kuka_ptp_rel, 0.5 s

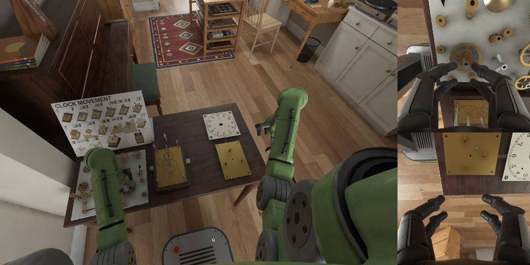R joints 30 -14 65 64 64 -152 34, 432 -398 208, 0 0 -100, 100 0 0, 69, tips 18 -43 147, 18 42 147, -18 42 147, -18 -42 146. L joints 9 -19 38 85 47 -130 -141, 417 248 87, 0 0 -100, 100 1 0, 24, tips 18 20 147, 18 -20 147, -18 -20 147, -18 20 147. Torso joints 803. Base. Camera 103 -16 858, 55 -12 -82, -21 -98 0

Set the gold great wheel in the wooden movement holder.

R: GRIP(69.8)
L: PTP_REL {A1 -0.27, A2 0.45, A3 -0.13, A4 -0.76, A5 -0.47, A6 0.68, A7 2.06}
L: GRIP(25.0)
